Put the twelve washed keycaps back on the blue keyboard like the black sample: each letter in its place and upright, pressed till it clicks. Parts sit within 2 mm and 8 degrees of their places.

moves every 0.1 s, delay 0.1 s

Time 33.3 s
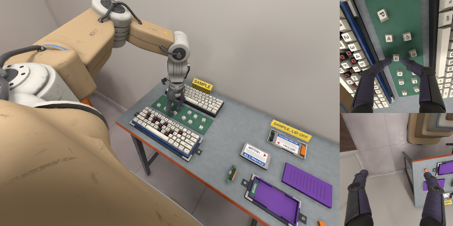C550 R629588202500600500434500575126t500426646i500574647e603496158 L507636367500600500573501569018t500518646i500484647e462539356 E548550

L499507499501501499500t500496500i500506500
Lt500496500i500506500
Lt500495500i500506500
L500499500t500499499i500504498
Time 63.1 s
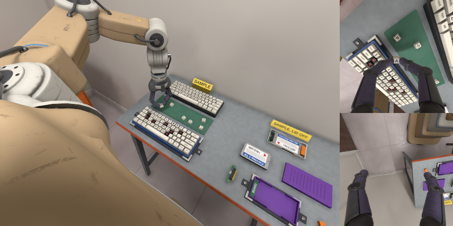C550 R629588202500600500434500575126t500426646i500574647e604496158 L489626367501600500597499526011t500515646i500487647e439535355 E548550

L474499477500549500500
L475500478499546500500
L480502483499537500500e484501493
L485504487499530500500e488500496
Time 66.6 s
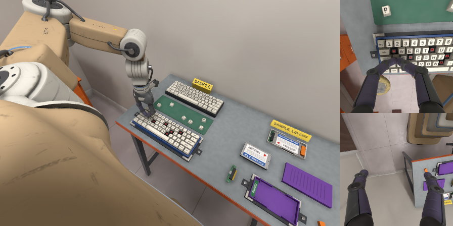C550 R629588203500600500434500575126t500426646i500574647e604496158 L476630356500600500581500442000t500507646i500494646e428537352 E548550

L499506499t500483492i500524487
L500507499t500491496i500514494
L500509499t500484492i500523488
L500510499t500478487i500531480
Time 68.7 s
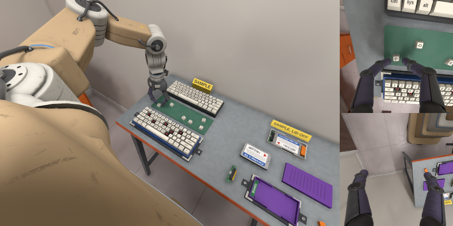C550 R629588202500600500434500575126t500426646i500574647e604496158 L487636380500600500589500455024t500521646i500481647e448538356 E548550

hold
hold
hold
L498504498t500496500i500505500
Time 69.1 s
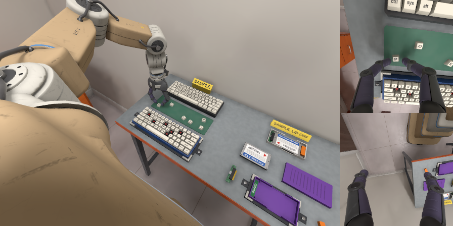C550 R629588202500600500434500575126t500426646i500574647e604496158 L488636380500600500589500455024t500521646i500481647e448538356 E548550

L498509499
L498507499t500496500i500505500
Lt500496500i500505500
Lt500496500i500505500
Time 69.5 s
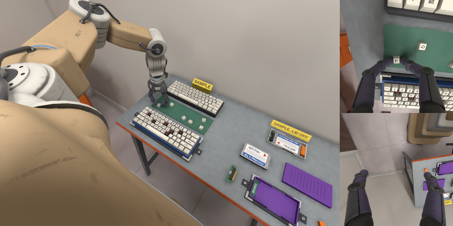C550 R629588202500600500434500575126t500426646i500574647e604496158 L487638380499600500589500455014t500516646i500485647e448539356 E548550

L500498499t500496501i500505500
L500493499t500499500i500502499
L501487497i500503498
L506476487500501499500
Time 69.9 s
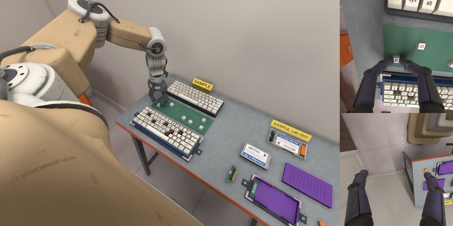C550 R629588202500600500434500575126t500426646i500574647e604496158 L487636380500600500589500455011t500515646i500487647e447538356 E548550

L512469475500502500500t500497499i500504499
L520474463500504500500
L525486454500505500500
L530493446500505500500
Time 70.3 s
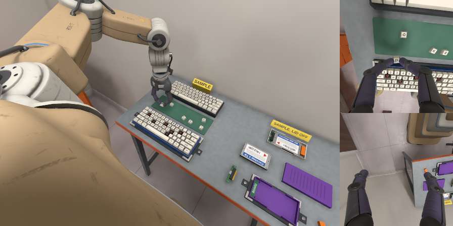C550 R629588202500600500434500575126t500426646i500574647e604496158 L495627366501600501587500451011t500514646i500487647e448534356 E548550

L530497444499505501500
L529499445499506500500e537497500
L527500448499506500500
L522501456499505500500
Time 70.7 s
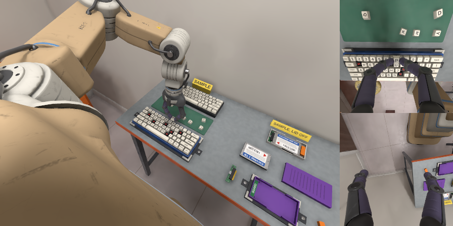C550 R629589203500600500434500575126t500426646i500574647e604496158 L507627344500600501583501444011t500514646i500487647e461534356 E548550

L517504468499503500500
L509505482
L502504494
hold
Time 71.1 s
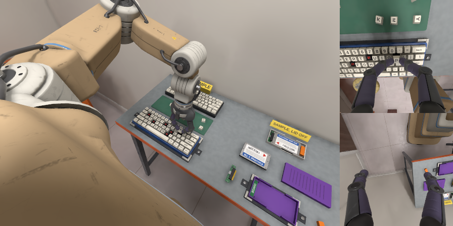C550 R629589203500600500434500575126t500426646i500574647e603496158 L512629335499600500581500442011t500514646i500487647e469536355 E548550

hold
L499499500
hold
hold
L498502500
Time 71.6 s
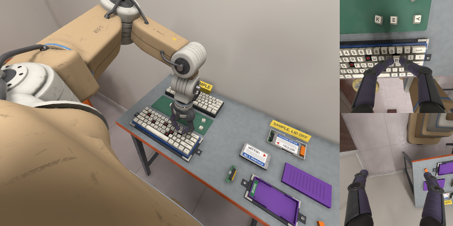C550 R629589203500600500434500575126t500426646i500574647e604496158 L512629335500600500581500442011t500514646i500487647e469536355 E548550

L498504500500499499500
L498503500
hold
hold
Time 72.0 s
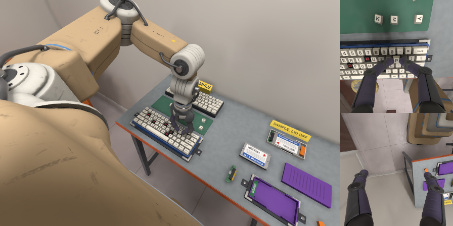C550 R629589203500600500434500575126t500426646i500574647e604496158 L512631335500600500582500443011t500514646i500487647e469537355 E548550

hold
Lt500499500i500502500
L499498499t500499500i500501500
Lt500502500i500498500
L499498500t500504500i500496500
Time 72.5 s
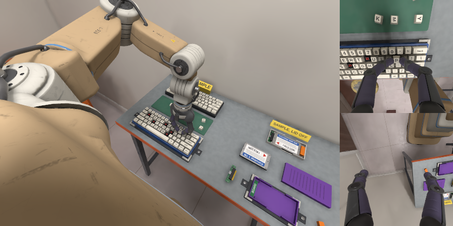C550 R629589203500600500434500575126t500426646i500574647e604496158 L512630335500600500582499443012t500515646i500486647e468537355 E548550

L499498500t500505500i500495500
Lt500503500
Li500498499
hold
Lt500494500i500506500
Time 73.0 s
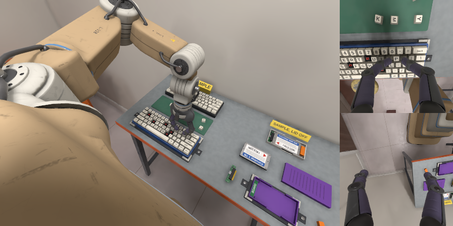C550 R629589203500600500434500575126t500426646i500574647e604496158 L512630335500600500582499443021t500519646i500482647e468537355 E548550

L499498499500501500500i500505500
Lt500494500i500505500
L500497500t500494500i500506500
Lt500494500i500505500
